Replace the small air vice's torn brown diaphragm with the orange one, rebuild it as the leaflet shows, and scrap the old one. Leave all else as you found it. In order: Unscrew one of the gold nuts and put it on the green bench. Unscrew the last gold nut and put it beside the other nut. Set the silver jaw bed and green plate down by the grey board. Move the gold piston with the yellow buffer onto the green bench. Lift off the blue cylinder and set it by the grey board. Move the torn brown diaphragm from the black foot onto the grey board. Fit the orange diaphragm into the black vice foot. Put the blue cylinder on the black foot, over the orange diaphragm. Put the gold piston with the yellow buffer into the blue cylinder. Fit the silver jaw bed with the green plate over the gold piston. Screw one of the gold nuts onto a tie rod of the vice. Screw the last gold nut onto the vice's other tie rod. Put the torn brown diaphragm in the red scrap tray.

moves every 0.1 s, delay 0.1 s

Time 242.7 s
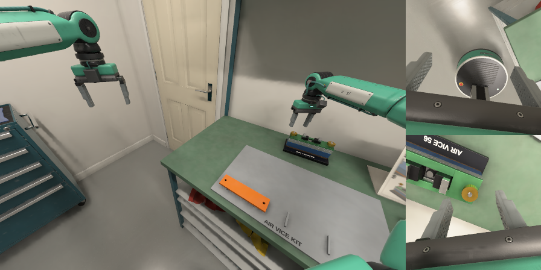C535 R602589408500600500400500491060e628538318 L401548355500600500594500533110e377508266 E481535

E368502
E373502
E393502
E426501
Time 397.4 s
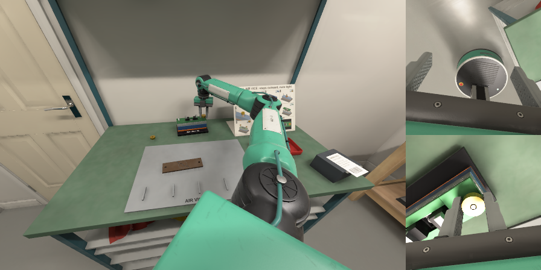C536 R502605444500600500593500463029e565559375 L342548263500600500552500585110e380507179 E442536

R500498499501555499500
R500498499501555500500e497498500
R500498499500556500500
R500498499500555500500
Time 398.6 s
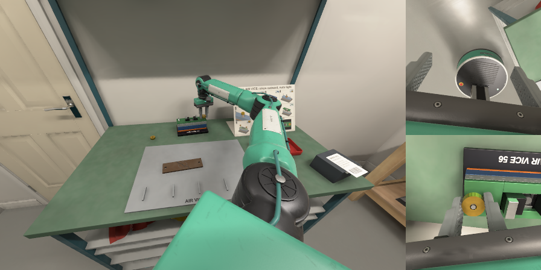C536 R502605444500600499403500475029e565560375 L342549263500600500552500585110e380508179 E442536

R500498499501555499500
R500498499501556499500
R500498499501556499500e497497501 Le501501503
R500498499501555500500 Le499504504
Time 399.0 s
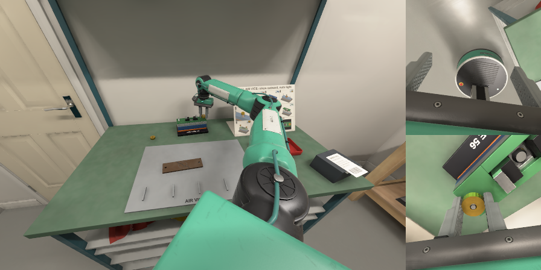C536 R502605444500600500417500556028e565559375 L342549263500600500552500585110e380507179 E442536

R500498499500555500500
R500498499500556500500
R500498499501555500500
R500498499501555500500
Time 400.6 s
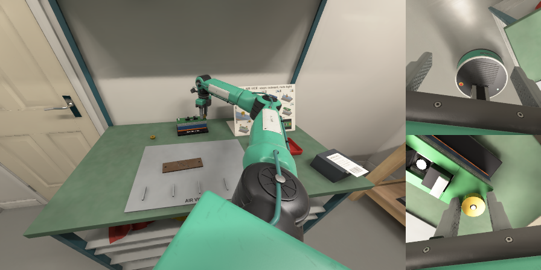C536 R502605444500600500547500588036e565559375 L342548263500600500552500585110e380508179 E442536

R500498499500447500500
R500499498500445500500
R500498499500445500500
R501498499500445500500
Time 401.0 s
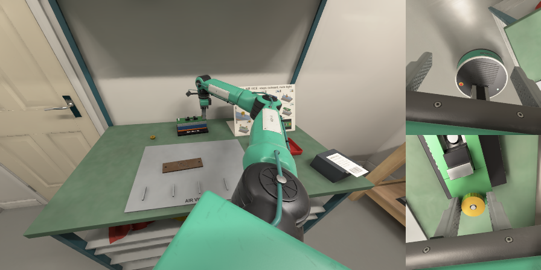C536 R502605444500600500470500595036e565559375 L342548263500600500552500585110e380508179 E442536

R500498498500445500500
R500499498500445500500
R500499499500444500500e497497500
R501498499499444500500
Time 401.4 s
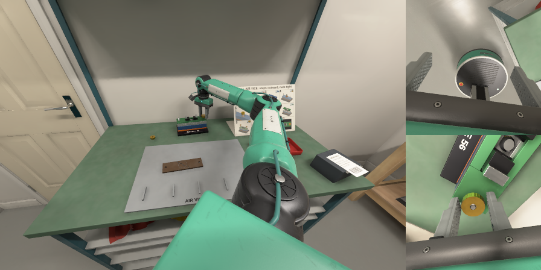C536 R502605444500600500409500542036e565559375 L342548263500600500552500585110e380508179 E442536

R500498498499444500500
R500499498500445501500
R500498499500445501500
R501498499500445500500
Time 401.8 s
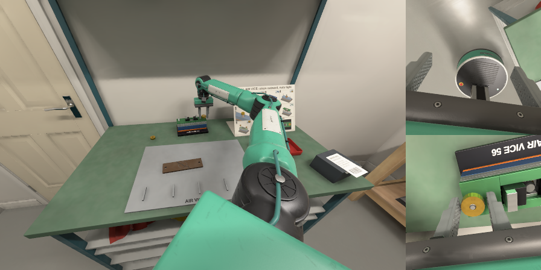C536 R502605444500600500404500470036e565559375 L342549263500600500552500585110e380508179 E442536

R500499499500444500500
R500499498500445500500
R501498498500445500500e497498500
R501498499499445500500
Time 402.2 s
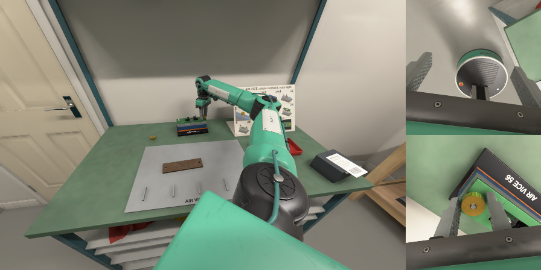C536 R502605444500600500468500405036e565560375 L342549263500600500552500585110e380508179 E442536

R500498499499445501500
R500499498500445501500
R501498498500445500500
R501498499500445500500
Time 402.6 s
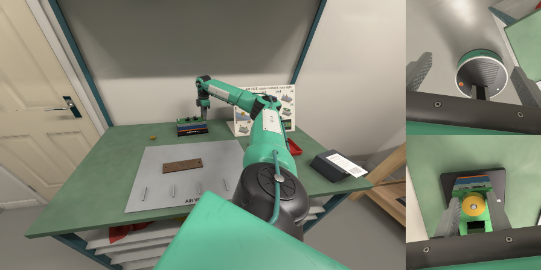C536 R502605444500600500540500408036e566560375 L342549263500600500552500585110e380508179 E442536

R500499499500445500500
R500499499500445500500e497497501 Le500501503
R500498498500445500500
R500497498500445500500
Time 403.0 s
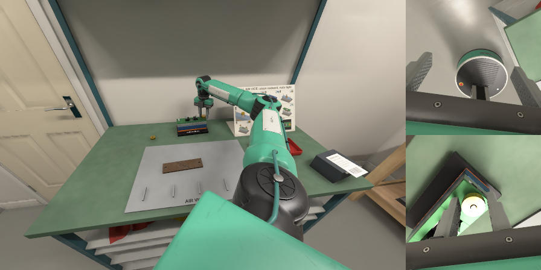C536 R502605444500600500598500478036e566559375 L342549263500600500552500585110e380508179 E442536

R501499499499445500500
R501499499499448500500
R500499499500468500500
R500498498500489500500
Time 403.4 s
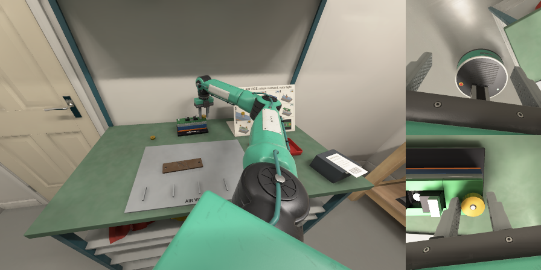C536 R502605444500600500588500547036e565559375 L342549263500600500552500585110e380508179 E442536

R500498498
R500498499501500500464
hold
hold
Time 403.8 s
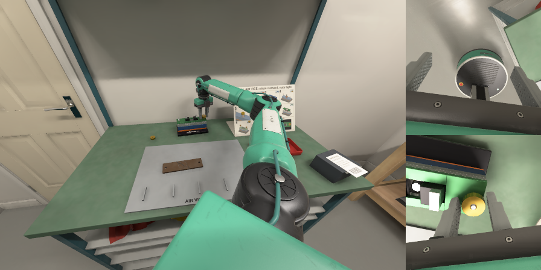C536 R502605444500600500583500555036e565560375 L342549263500600500552500585110e380508179 E442536

hold
hold
hold
hold
hold
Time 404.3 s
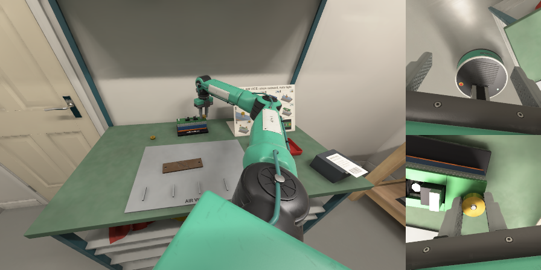C536 R502605444500600500583500555029e565560375 L342549263500600500552500585110e380508179 E442536

R501499498500504500500
R501499498500523500500
R501499498500544500500
R500499498500554500500
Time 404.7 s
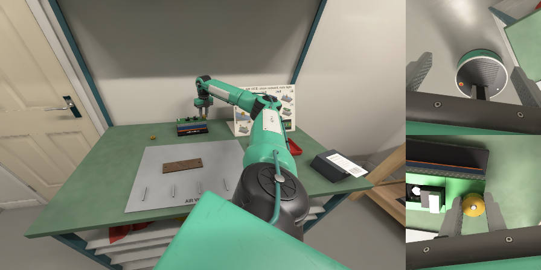C536 R502605444500600500594500534029e566560375 L342549263500600500552500585110e380508179 E442536

R500499498500555500500e497497501 Le500501503
R500499498500555500500
R500499498500555500500
R500499498501555500500
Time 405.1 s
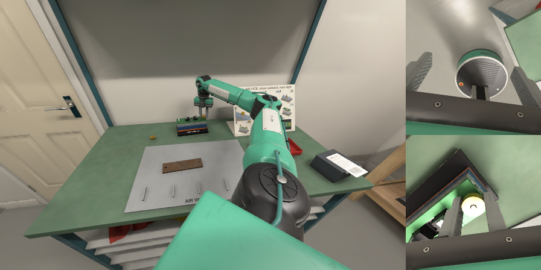C536 R502605444500600500588500453029e565559375 L342549263500600500552500585110e380508179 E442536

R500499498501555499500
R500499498500556500500
R500499498500555500500
R500499499500555500500
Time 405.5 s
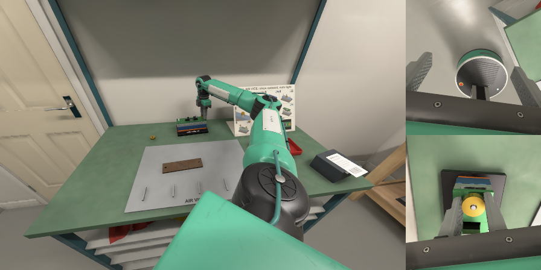C536 R502605444500600500524500403029e565560375 L342549263500600500552500585110e380508179 E442536

R500499499501555500500
R500499499501556500500e497498500
R500499499501555500500
R500499499501555500500
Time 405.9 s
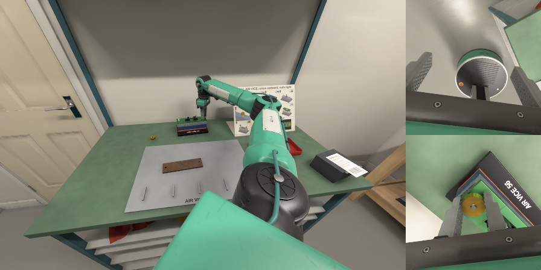C536 R502605444500600500444500417029e565559375 L342549263500600500552500585110e380508179 E442536

R500499499501555499500
R500499499501556499500
R500499500501556499500
R500499500501555499500
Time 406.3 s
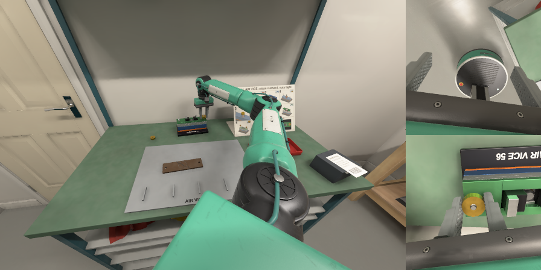C536 R502605444500600500401500486029e565560375 L342549263500600500552500585110e380508179 E442536

R500499500501555499500e497497501 Le500501503
R500499500501555499500
R501499499501556499500
R501499499501555499500
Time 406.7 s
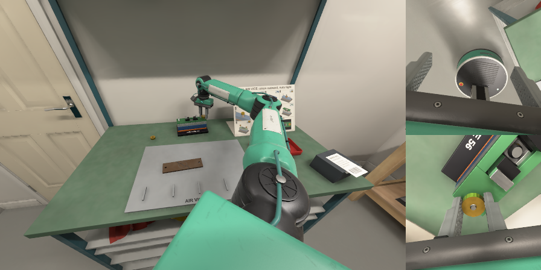C536 R502605444500600500417500556029e565559375 L342549263500600500552500585110e380508179 E442536

R501499499500555499500
R501499499500555500500
R501499499500555500500
R501499499500556500500
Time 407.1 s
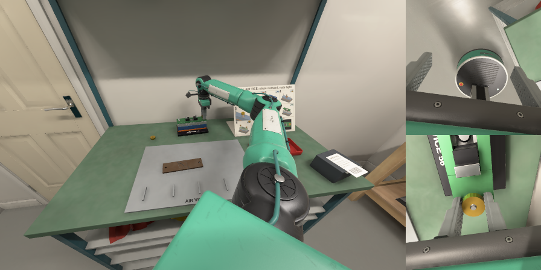C536 R502605444500600500495500600029e565560375 L342549263500600500552500585110e380507179 E442536

R501499499500552499500e497497501 Le500501503
R501499499500532499500
R501499499500512500500
hold
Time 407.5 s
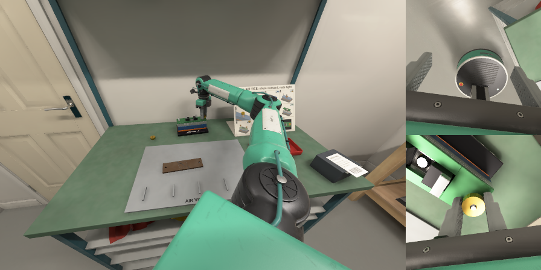C536 R502605444500600500553500585029e565559375 L342549263500600500552500585110e380507179 E442536

hold
R501499498501499500510
R501499498501499500508
R500498499500496500500
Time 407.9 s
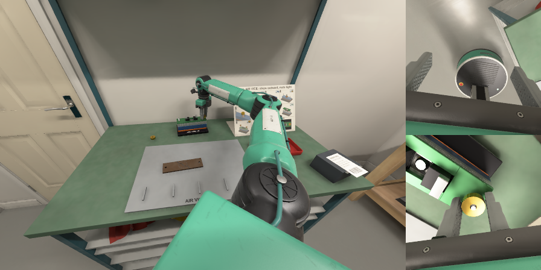C536 R502605444500600500553500585039e566559375 L342549263500600500552500585110e380507179 E442536

R500498499499477500500
R499498498500456500500
R500498498500447500500
R501498499500445500500
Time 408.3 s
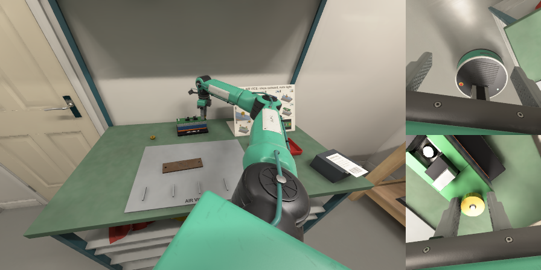C536 R502605444500600500512500599037e565559375 L342549263500600500552500585110e380507179 E442536

R500499499500444500500
R500499498500445500500
R500498498500445500500
R500498499500445500500
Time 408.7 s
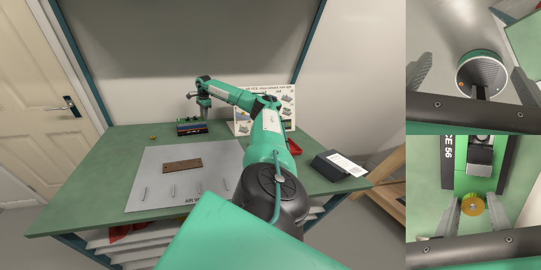C536 R502605444500600500434500575037e565560375 L342549263500600500552500585110e380507179 E442536

R500499499499445500500e497497501 Le500501503
R501499499499444500500 Le498505503
R500497499500444501500
R500498498500445501500
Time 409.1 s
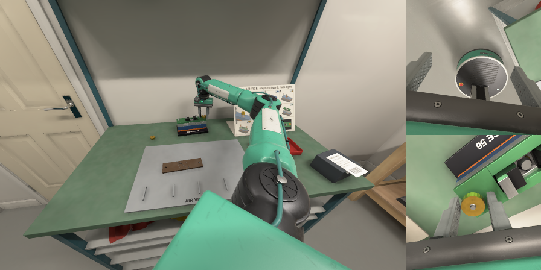C536 R502605444500600500401500512037e565559375 L342548263500600500552500585110e380508179 E442536

R501499498500445500500
R501499499500445500500
R500498499500445500500
R500498498500445500500
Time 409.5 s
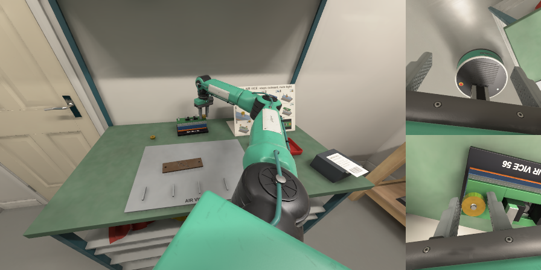C536 R502605444500600500425500434037e565559375 L342548263500600500552500585110e380508179 E442536

R500499498500445500500e497497500
R501499499499444500500
R500498499499445501500
R500498498500445501500
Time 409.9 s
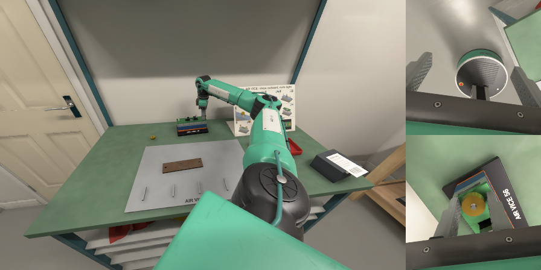C536 R502605444500600500499500400037e565559375 L342549263500600500552500585110e380508179 E442536

R501498498500445500500
R501499499500445500500
R500499499500445500500
R500498498500445500500
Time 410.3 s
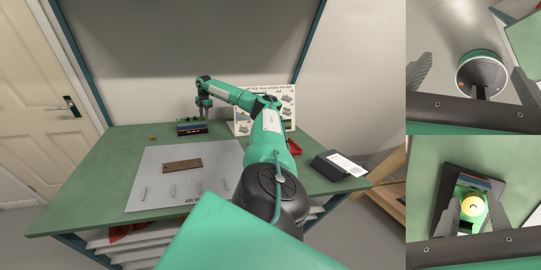C536 R502605444500600500573500432037e565559375 L342549263500600500552500585110e380508179 E442536

R500498498499445500500e497497501 Le500501503
R501499499499444500500
R500498499500445500500
R500499498500449500500
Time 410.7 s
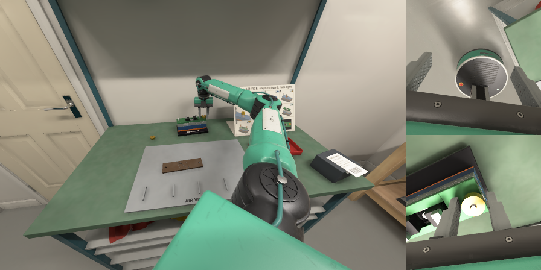C536 R502605444500600500598500519037e565559375 L342549263500600500552500585110e380508179 E442536

R500498499500468500500
R501498499500489500500
hold
R500499498500500500463
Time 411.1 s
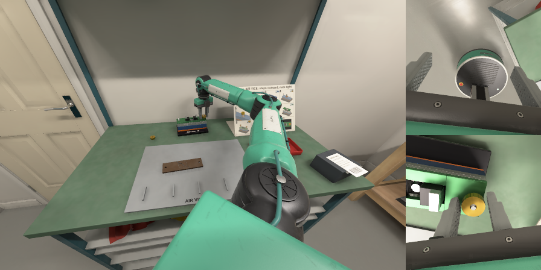C536 R502605444500600500583500555037e565559375 L342549263500600500552500585110e380508179 E442536

hold
hold
hold
R500499499500504500500
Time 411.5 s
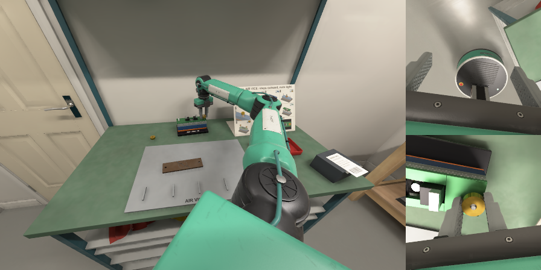C536 R502605444500600500583500555029e565559375 L342549263500600500552500585110e380508179 E442536

R500499499501523500500
R500499499501544500500
R500499499501554500500
R500499499501555500500
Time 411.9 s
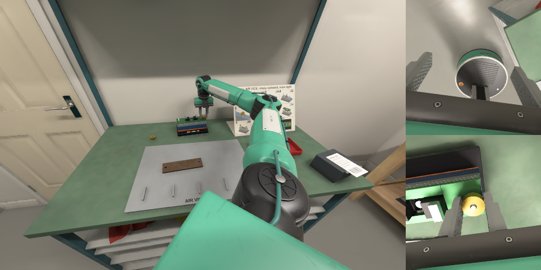C536 R502605444500600500600500504029e565559375 L342549263500600500552500585110e380508179 E442536

R500499499501555499500e497498500
R500499499500555499500
R500499499500556500500
R500499499500555500500
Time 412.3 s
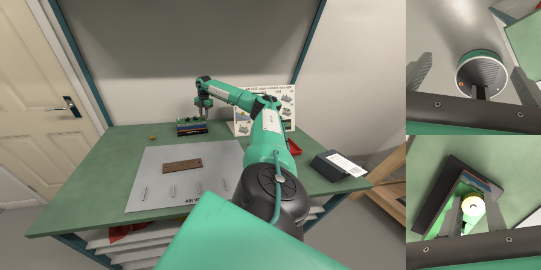C536 R502606444500600500569500428029e565560375 L342549263500600500552500585110e380508179 E442536

R500499499501555499500
R500499499501555499500
R500499499501555500500
R500499499501556500500e498497501 Le501501503
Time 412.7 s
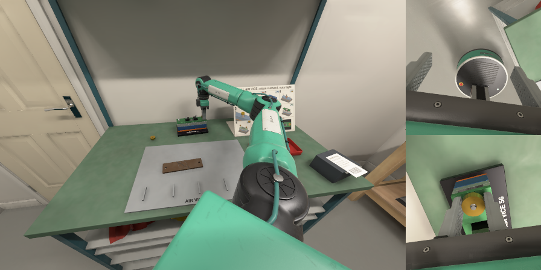C536 R502606444500600500493500400029e565560375 L342549263500600500552500585110e380508179 E442536

R500499499501556500500
R500499499501556500500
R500499499501555500500
R500499499501555499500
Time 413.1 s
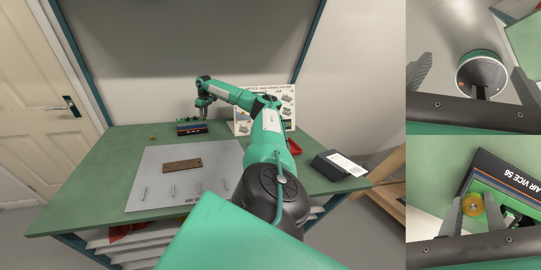C536 R502605444500600499421499439029e565559375 L342548263500600500552500585110e380508179 E442536

R500499499501555499500
R500499499501555499500
R500499499501555499500
R500499499501555499500e497498500
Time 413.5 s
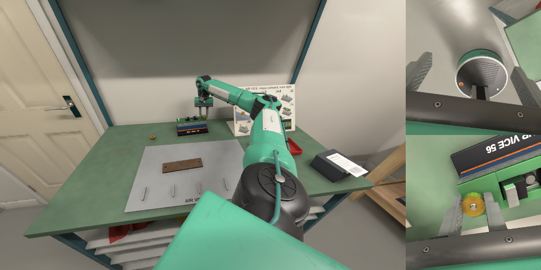C536 R502605444499600499400499506029e565559375 L342548263500600500552500585110e380508179 E442536

R500499499501555499500
R500499499501556499500
R500499499500556499500
R500499499500555500500
